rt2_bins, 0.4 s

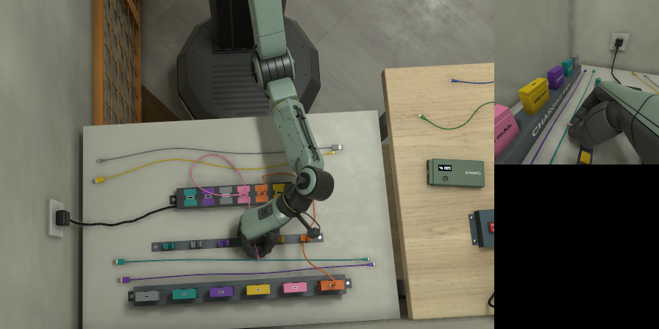R 750 -16 869, 54 -5 -84, 1 -100 6, 0, tips 20 47 148, 22 66 149, 8 54 76, -14 50 103. Base. Camera 803 -51 2269, -20 1 -98, 5 100 0

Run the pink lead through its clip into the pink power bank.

0 142 143 140 129 132 144 255 128 128 128 128 128 128 128 128 128 128 128 127 128 128 128
